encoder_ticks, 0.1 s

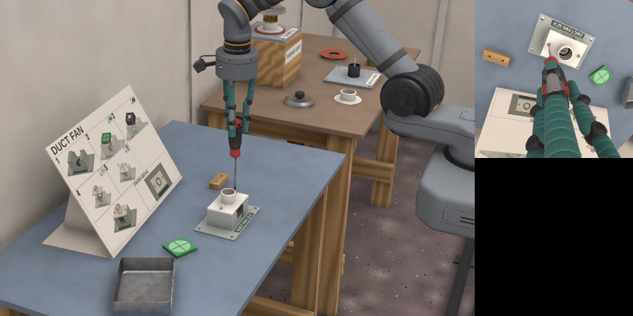R joints 3 7 40 81 -19 69 86, 642 -84 1063, 0 0 -100, -91 42 0, 31. Torso joints 875. Base. Camera 2 1384 1792, 35 -82 -45, -91 -40 2
2087,2123,2508,2965,1833,2833,3025,31,875,0,0,2048

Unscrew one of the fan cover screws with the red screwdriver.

2043,2184,2506,2970,1834,2823,3319,0,875,0,0,2048
